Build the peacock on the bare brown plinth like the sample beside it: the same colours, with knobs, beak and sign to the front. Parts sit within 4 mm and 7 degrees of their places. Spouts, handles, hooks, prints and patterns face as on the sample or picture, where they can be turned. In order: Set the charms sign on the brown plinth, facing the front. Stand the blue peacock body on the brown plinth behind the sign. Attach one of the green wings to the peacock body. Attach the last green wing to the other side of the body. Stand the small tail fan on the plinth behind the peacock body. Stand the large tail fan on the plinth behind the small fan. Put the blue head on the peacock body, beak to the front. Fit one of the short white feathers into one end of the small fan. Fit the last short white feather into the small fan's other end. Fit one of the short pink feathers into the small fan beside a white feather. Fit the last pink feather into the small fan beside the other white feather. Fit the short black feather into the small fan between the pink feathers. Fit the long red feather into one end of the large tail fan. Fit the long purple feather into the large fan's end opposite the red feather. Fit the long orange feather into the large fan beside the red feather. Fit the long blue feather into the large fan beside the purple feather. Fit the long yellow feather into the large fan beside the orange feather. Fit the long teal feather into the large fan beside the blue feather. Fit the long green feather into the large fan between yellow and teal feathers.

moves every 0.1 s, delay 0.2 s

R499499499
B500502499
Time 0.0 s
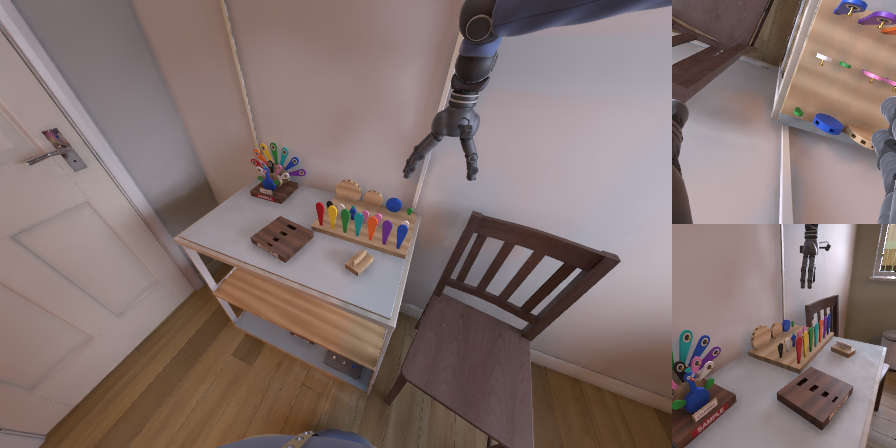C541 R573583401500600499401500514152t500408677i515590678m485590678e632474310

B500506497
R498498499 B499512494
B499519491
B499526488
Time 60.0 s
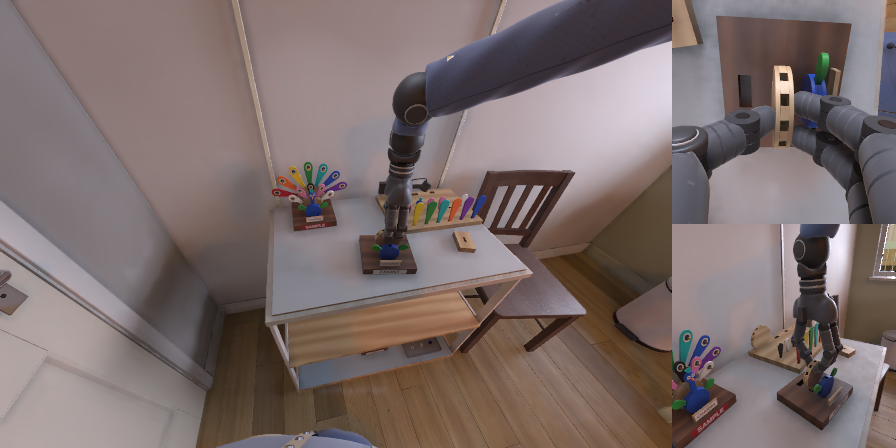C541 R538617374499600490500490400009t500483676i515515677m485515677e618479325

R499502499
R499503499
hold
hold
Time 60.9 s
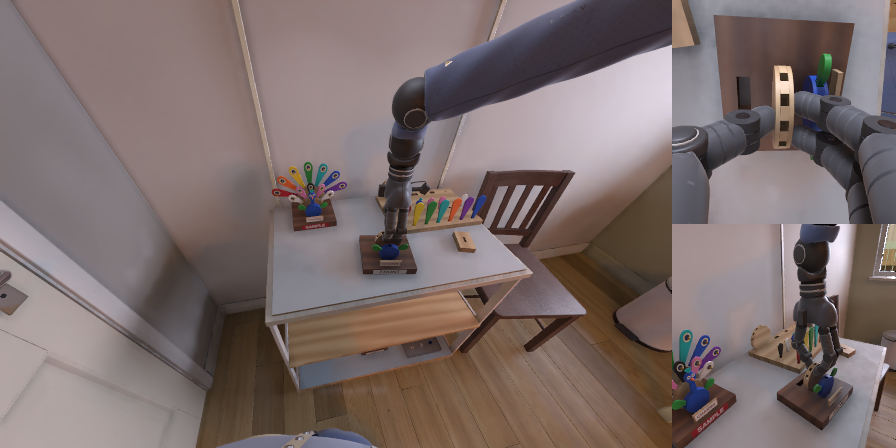C541 R538619374500600490500490400009t500484675i515514677m485515677e618481326

R499507499
R499507499
hold
R499504499
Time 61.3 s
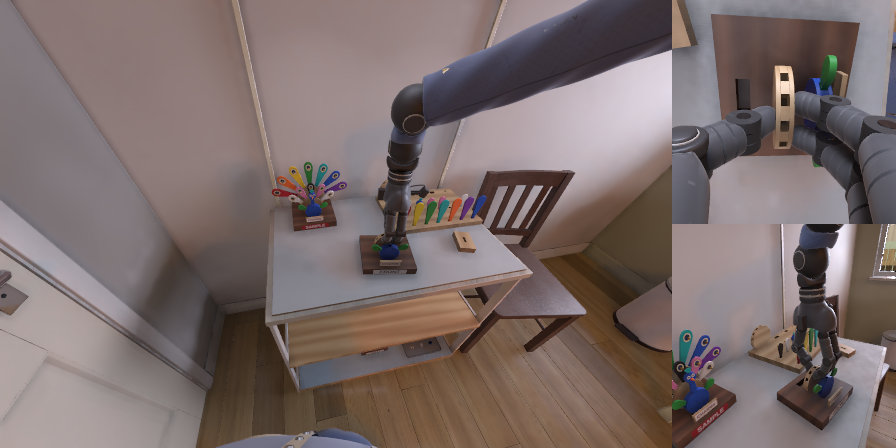C541 R538622374500600490500490400008t500484675i515514677m485515677e618482327

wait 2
R499502499t500514494i500488496m500489496
R499500499t500499500i500499500m500499500
R499499499t500499500i500501500m500501500
Rt500499500m500501500
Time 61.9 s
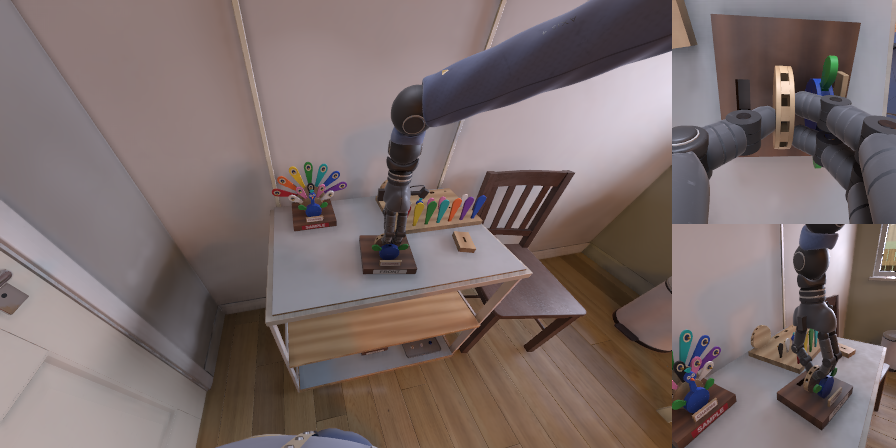C541 R538622374500600490500490400010t500483675i515515678m485516677e618482327

hold
R499498499
hold
R499497499
R499491499t500501499m500499499e499495497
R499484500500501500500t500502499e499491494
R500475503501507499500
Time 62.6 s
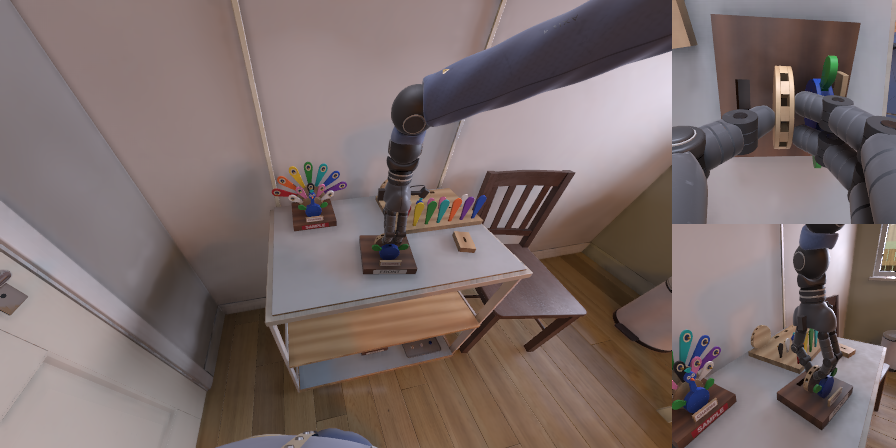C541 R538621374499600490500490400013t500481675i515517678m485517677e618481326

R501470509501514499500
R505471522502525498500t500499501i500502500m500501501
R508476535502534498500t500495501i500505500m500505501e499501501
R509482541502541497500t500494501m500505501e497506507
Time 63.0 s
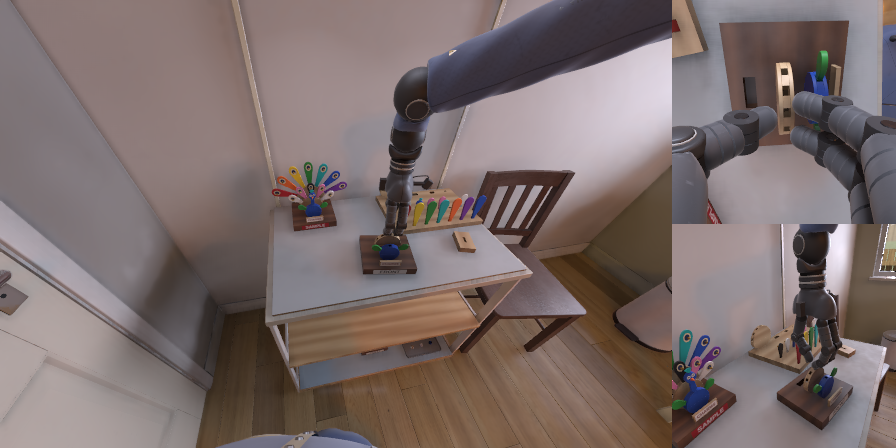C541 R539611377499600491486491401011t500483675i515516677m485517677e619477323

R509487541503543497500t500495501i500504501e497510510
R509491539503544498500e499513511
R509492537503544499500e500514511
R508493535504544499500e500515511
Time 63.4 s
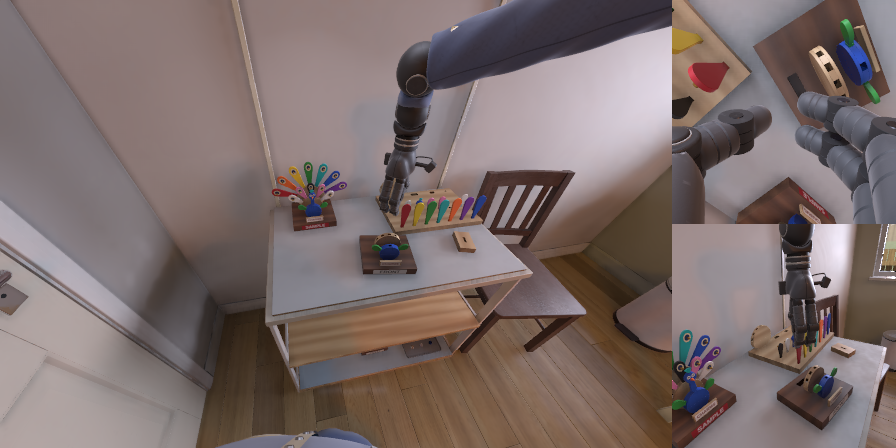C541 R543605394499600495433496426021t500477676i515521678m485521678e618480325

R508494534504544499500e499516512
R508496533503545500500e499518513
R508496534503545500500e498518513
R508496534503544501500e497518514
